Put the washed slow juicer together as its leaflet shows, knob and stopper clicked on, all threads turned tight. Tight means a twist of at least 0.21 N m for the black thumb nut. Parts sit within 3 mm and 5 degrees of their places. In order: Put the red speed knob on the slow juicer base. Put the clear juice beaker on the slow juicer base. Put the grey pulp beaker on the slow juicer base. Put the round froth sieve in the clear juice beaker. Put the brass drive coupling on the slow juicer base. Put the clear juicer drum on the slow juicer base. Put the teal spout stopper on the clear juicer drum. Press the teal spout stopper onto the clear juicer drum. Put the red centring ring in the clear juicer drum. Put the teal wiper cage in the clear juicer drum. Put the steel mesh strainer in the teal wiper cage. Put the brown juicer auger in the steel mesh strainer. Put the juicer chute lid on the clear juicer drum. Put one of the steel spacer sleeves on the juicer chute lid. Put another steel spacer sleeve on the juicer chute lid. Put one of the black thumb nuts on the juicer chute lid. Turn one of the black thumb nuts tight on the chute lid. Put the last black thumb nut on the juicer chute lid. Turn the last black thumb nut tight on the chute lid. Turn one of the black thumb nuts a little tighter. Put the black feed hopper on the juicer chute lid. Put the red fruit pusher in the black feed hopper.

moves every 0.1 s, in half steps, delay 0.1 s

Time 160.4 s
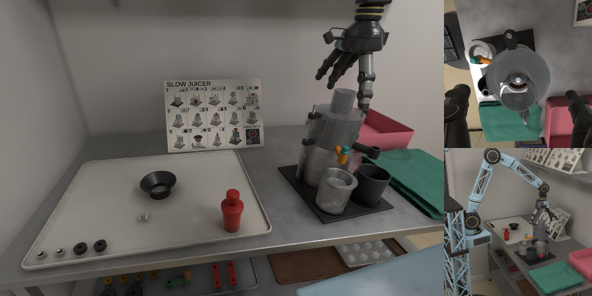C531 R594548411500600499496501600152t500408676i530624657m500590678r470625657e584417315

R491490496
R472504489
R451516480
R427524470500502500500
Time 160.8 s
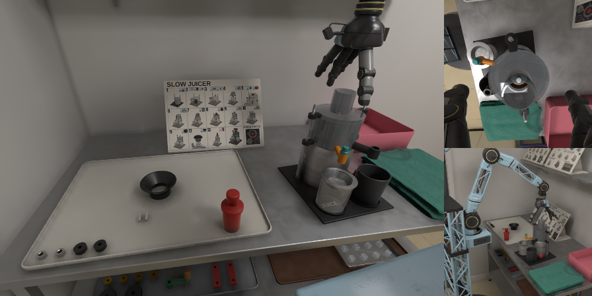C531 R591546411500600500496500600152t500407676i530624657m500590678r470625657e584416313

R411532464500504500500
R399536459500506500500t500504500m500497500
R397538458500508500500t500507500m500493500
R397538458500512500500t500510500m500491500
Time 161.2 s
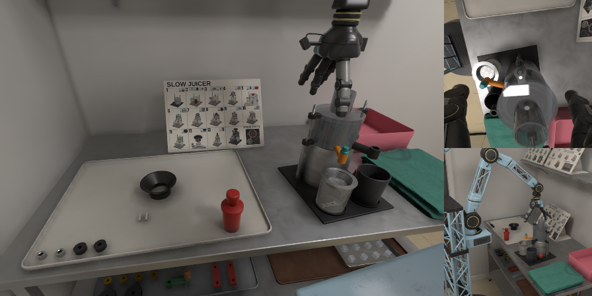C531 R575553404500600499498501600152t500408676i530624657m500589679r470625657e579415311

R397538458500514500500t500510499m500490499
R397538458501516502500t500510499m500490499
R397538458501516502500t500508500m500490500
R398538456499516502500t500507500m500490500
